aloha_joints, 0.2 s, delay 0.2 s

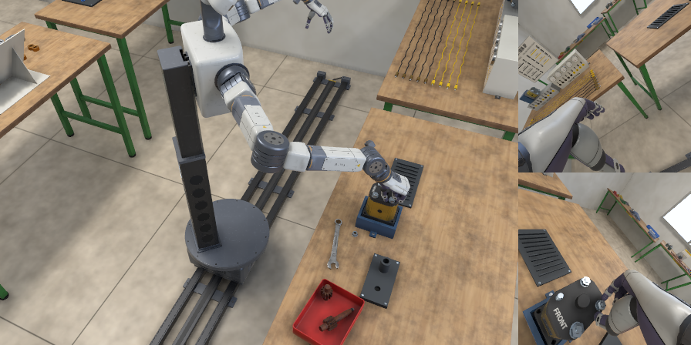R joints 30 97 -47 89 85 -38 18, 474 -635 180, -1 0 -100, 95 -30 -1, 13, tips 15 28 124, 15 66 126, 7 44 67, -10 40 60, -22 41 54. L joints 60 54 -41 65 87 -75 -40, 645 425 217, 0 0 -100, -76 65 0, 96, tips 15 10 123, 21 -103 125, 4 -104 126, -13 -104 122, -29 -103 103. Torso joints 815. Base. Camera -216 -1457 1372, 19 66 -73, 95 -30 -3
[1.053, 0.934, -0.707, 1.138, 1.516, -1.309, -0.702, 1.00, 0.015, 0.010, 0.123, 0.021, -0.103, 0.125, 0.004, -0.104, 0.126, -0.013, -0.104, 0.122, -0.029, -0.103, 0.103, 0.521, 1.689, -0.813, 1.553, 1.487, -0.668, 0.306, 0.13, 0.015, 0.028, 0.124, 0.015, 0.066, 0.126, 0.007, 0.044, 0.067, -0.010, 0.040, 0.060, -0.022, 0.041, 0.054, 0.815, 0.000, 0.000, 0.000]

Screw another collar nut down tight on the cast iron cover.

[1.054, 0.933, -0.707, 1.137, 1.515, -1.309, -0.702, 1.00, 0.015, 0.010, 0.123, 0.021, -0.103, 0.125, 0.004, -0.105, 0.126, -0.013, -0.104, 0.122, -0.028, -0.103, 0.103, 0.621, 1.587, -0.830, 1.282, 2.099, -0.870, -0.801, 0.12, 0.015, 0.027, 0.124, 0.015, 0.064, 0.125, 0.007, 0.043, 0.068, -0.010, 0.041, 0.061, -0.022, 0.040, 0.055, 0.815, 0.000, 0.000, 0.000]
